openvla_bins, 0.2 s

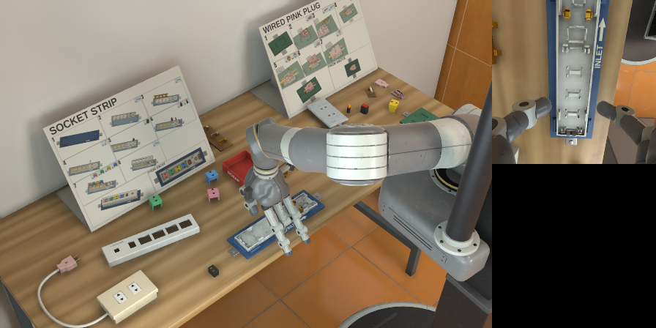R 50 145 1705, 1 73 68, 65 52 -56, 62, tips 0 -44 169, 30 120 161, 0 42 170, -30 120 161. Base. Camera 1318, 0 -73 -68

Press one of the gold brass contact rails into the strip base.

128 121 122 128 128 128 102 128 129 127 128 129 127 128 128 128 128 129 127 128 128 128
